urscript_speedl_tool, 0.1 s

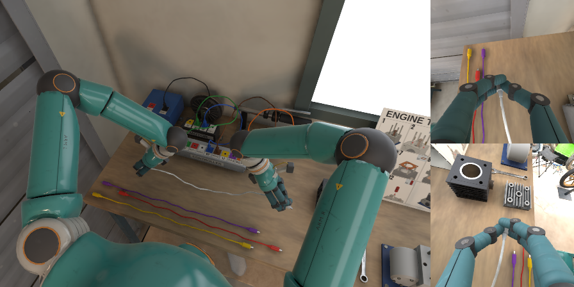R 189 755 376, 55 79 -28, -18 -21 -96, 0, tips 0 -5 143, 12 2 144, -12 16 148. L -265 797 530, -60 78 15, 42 14 90, 0, tips 0 5 143, 12 -1 144, -12 -15 147. Base. Camera 1685, -2 79 61, 100 2 0

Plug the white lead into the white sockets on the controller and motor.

speedl(in_tool([0.051, -0.070, -0.140, 0.16, -0.57, 0.32]), a=5) # right
rq_move(254) # right
set_thumb([0.000, 0.000, 0.000]) # right
set_index([0.000, 0.000, 0.000]) # right
set_middle([0.000, 0.000, 0.000]) # right
speedl(in_tool([0.046, 0.043, -0.077, -0.14, -0.50, -0.46]), a=5) # left
rq_move(255) # left
set_thumb([0.000, 0.000, 0.000]) # left
set_index([0.000, 0.000, 0.000]) # left
set_middle([0.000, 0.000, 0.000]) # left
set_base([0.000, 0.000, 0.00])
